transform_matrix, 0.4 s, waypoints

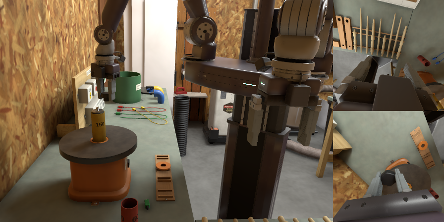R 343 -395 274, -1 -1 -100, -36 93 0, 36. L 388 247 334, 1 0 -100, 71 -70 0, 94. Base. Camera 882 388 541, -71 -63 -32, -67 74 3
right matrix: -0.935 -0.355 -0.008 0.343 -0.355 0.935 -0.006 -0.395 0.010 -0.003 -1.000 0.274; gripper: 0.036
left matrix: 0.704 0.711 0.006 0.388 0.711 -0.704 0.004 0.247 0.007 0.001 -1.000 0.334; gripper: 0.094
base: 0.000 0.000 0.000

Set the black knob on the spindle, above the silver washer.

right matrix: -0.780 -0.626 -0.001 0.424 -0.626 0.780 0.004 -0.318 -0.001 0.004 -1.000 0.306; gripper: 0.030
left matrix: 0.704 0.711 0.006 0.388 0.711 -0.704 0.002 0.247 0.005 0.003 -1.000 0.334
